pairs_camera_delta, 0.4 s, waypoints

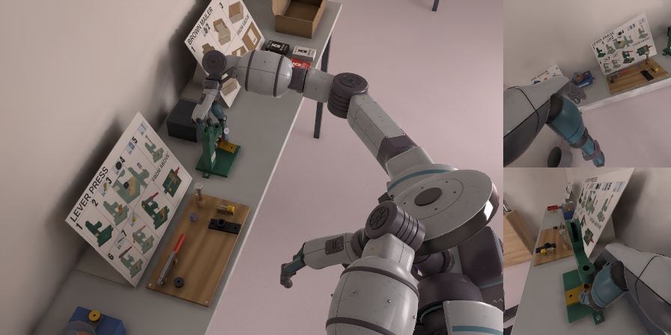R -109 -92 1934, 40 85 34, -78 51 -35, 10, tips 23 37 153, 24 79 155, 9 56 79. L 152 237 1261, 1 65 76, 100 4 -4, 119, tips 21 14 152, 30 -130 154, 6 -130 154. Base. Camera 1460, -1 -65 -76

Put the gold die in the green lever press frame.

R: position x=-5 y=+1 z=+3 rotation rx=+1.7 ry=-1.7 rz=-1.2 grip=-10 thumb thumb_x=+2 thumb_y=+14 thumb_z=-4 index index_x=+2 index_y=-14 index_z=-4 middle middle_x=+0 middle_y=+0 middle_z=+0 | L: position x=+0 y=+0 z=+0 | base forward=+1 left=+0 turn_left=+0.0
